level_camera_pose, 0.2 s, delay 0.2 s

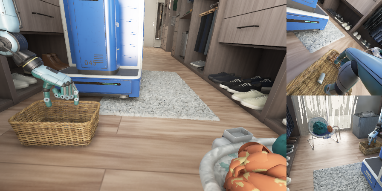R -321 275 551, 0 100 -1, 95 0 30, 55, tips 18 6 148, 18 105 149, 7 52 88, -12 48 78, -25 46 70. Camera 421, 2 38 93, 100 -6 0
R420569388500600499595500530055t500500500i500500500m500500500r500500500l500500500

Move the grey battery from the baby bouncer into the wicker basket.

R420552388500600500595500530056r500500501l500500501
